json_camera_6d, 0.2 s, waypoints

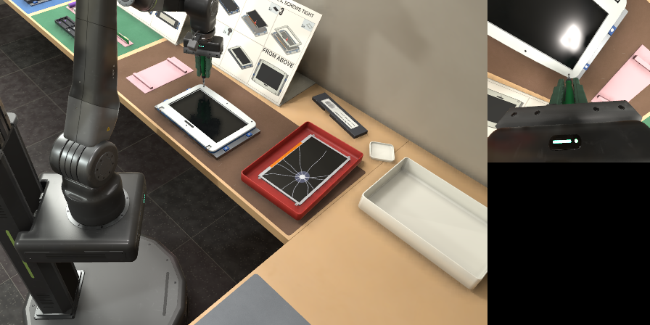R -124 -280 1394, -5 70 71, -98 -17 9, 17. Base. Camera 900, 5 -69 -72
{"arm": {"position": [-0.124, -0.280, 1.394], "rotation": [-0.185, 0.695, -0.694, -0.981, -0.170, 0.091], "gripper": 0.017}, "base": [0.000, 0.000, 0.000]}

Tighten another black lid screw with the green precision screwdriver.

{"arm": {"position": [-0.124, -0.281, 1.392], "rotation": [0.058, 0.715, -0.696, -0.997, 0.005, -0.078], "gripper": 0.000}, "base": [0.000, 0.000, 0.000]}
